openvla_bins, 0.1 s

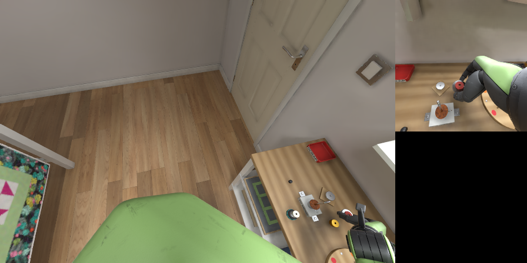R 537 300 570, 9 9 99, 98 18 -10, 21, tips 15 22 124, 15 71 125, 6 45 63, -10 42 56. Base. Camera 789, 0 -51 -86

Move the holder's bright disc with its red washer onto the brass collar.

135 136 131 128 129 130 16 128 128 128 128 128 128 128 128 128 128 128 128 128 128 128
